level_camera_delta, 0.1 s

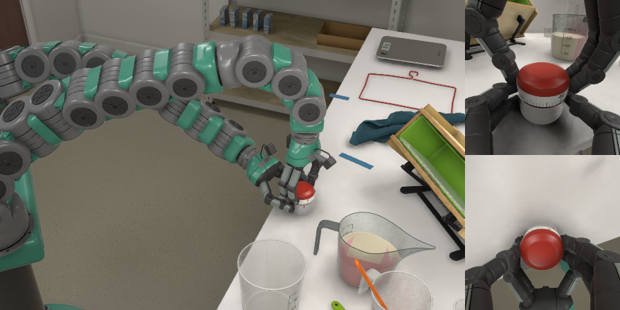R 151 897 1067, 0 100 1, -69 0 -73, 53, tips 0 -37 145, 12 33 146, -12 33 146. L 147 932 1071, 71 27 -65, -68 0 -74, 55, tips 0 36 145, 12 -36 147, -12 -36 146. Camera 956, -1 60 80, 100 1 0

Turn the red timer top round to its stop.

R500500500499531500485t500535489i500471492m500471492 L500500500500500500485t500466488i500529492m500529492
